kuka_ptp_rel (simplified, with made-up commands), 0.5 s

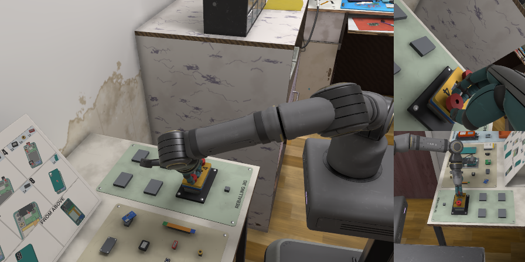R joints -67 56 -56 77 11 83 113, 473 155 58, 0 0 -100, -12 -99 0, 15, tips 7 32 102, 19 60 105, 3 59 105. Torso joints 496. Base. Camera 309 728 660, 19 -78 -60, -98 -21 -4

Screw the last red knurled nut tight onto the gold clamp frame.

PTP_REL {A1 2.74, A2 1.92, A3 0.34, A4 -4.27, A5 1.96, A6 4.80, A7 4.18}
GRIP(0.0)
SET_thumb({thumb_x 2.9, thumb_y 1.1, thumb_z -0.2})
SET_base({forward -0.3, left -0.1, turn_left -0.01})
